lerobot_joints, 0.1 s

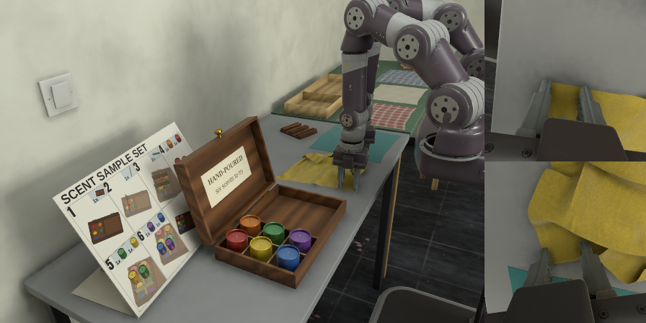R joints -18 36 29 111 12 4 -104, 349 -91 13, -1 1 -100, 94 35 0, 36. L joints -22 42 17 124 7 -4 113, 324 83 13, 1 0 -100, 99 13 1, 34. Torso joints 718. Base. Camera 10 1146 650, 49 -75 -45, -85 -52 -6
{"right_j1.pos": -18.3, "right_j2.pos": 36.0, "right_j3.pos": 29.1, "right_j4.pos": 111.3, "right_j5.pos": 11.6, "right_j6.pos": 3.9, "right_j7.pos": -103.7, "right_grip.pos": 39, "left_j1.pos": -22.3, "left_j2.pos": 42.2, "left_j3.pos": 17.3, "left_j4.pos": 123.7, "left_j5.pos": 7.4, "left_j6.pos": -3.9, "left_j7.pos": 112.6, "left_grip.pos": 36, "t1.pos": 718.2, "forward.pos": 0.0, "left.pos": 0.0, "turn_left.pos": 0.0}

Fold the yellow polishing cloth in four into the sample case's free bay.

{"right_j1.pos": -18.2, "right_j2.pos": 36.6, "right_j3.pos": 29.8, "right_j4.pos": 110.1, "right_j5.pos": 12.2, "right_j6.pos": 3.9, "right_j7.pos": -104.7, "right_grip.pos": 36, "left_j1.pos": -22.5, "left_j2.pos": 42.7, "left_j3.pos": 17.8, "left_j4.pos": 122.8, "left_j5.pos": 6.5, "left_j6.pos": -4.1, "left_j7.pos": 113.6, "left_grip.pos": 36, "t1.pos": 717.7, "forward.pos": 0.0, "left.pos": 0.1, "turn_left.pos": 0.0}
